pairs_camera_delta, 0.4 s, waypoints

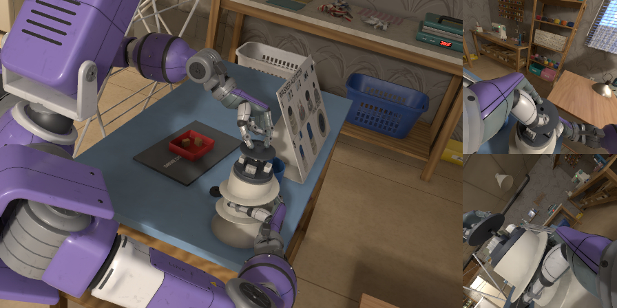R 51 103 1182, -60 -49 63, 79 -29 54, 96, tips 14 -15 122, 21 105 124, 4 101 127, -12 117 116. L 64 -26 1116, 14 98 -15, -91 6 -42, 15, tips 15 -25 125, 15 -67 126, 7 -45 64, -10 -43 57. Base. Camera 807, 17 -84 -52

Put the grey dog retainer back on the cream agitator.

R: position x=-1 y=+0 z=+0 rotation rx=+0.1 ry=+0.9 rz=+0.1 grip=-7 thumb thumb_x=-1 thumb_y=+30 thumb_z=+5 index index_x=+0 index_y=-10 index_z=+2 middle middle_x=+0 middle_y=-12 middle_z=+1 ring ring_x=+0 ring_y=-8 ring_z=+3 | L: position x=+1 y=+2 z=+2 rotation rx=+0.0 ry=+0.1 rz=+0.1 grip=-15 thumb thumb_x=+0 thumb_y=-7 thumb_z=-1 index index_x=+1 index_y=+6 index_z=-1 middle middle_x=+0 middle_y=+0 middle_z=+1 ring ring_x=+0 ring_y=+0 ring_z=+0 | base forward=+0 left=+0 turn_left=+0.0
